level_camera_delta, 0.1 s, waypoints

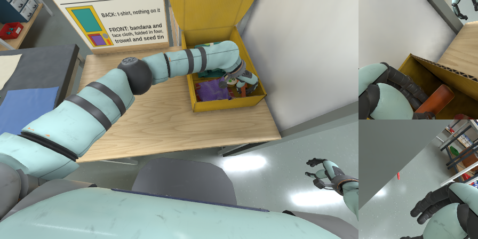R 513 548 7, 0 100 -1, 57 1 82, 30, tips 13 18 105, 18 61 106, 3 61 106. L 264 442 309, 19 98 -3, -97 19 15, 14, tips 13 -25 104, 18 -51 105, 4 -52 105. Base. Head 7 55. Camera 1270, -2 92 38, 100 3 0

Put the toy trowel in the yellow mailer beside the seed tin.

R500500500500499500501t500500500m500500500 L501507500500499500487t501489497i499506497m499504499 B500500500
